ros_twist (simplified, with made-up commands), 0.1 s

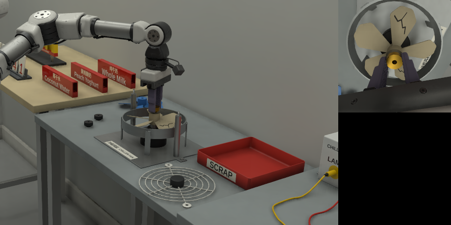R 684 -314 122, 0 0 -100, -99 -12 0, 27. Camera -665 -1216 667, 80 50 -33, 55 -84 5

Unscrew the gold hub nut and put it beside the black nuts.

twist: {linear: {x: 0.000, y: 0.000, z: 0.000}, angular: {x: 0.00, y: -0.01, z: 2.07}}
gripper: {position: 0.018}
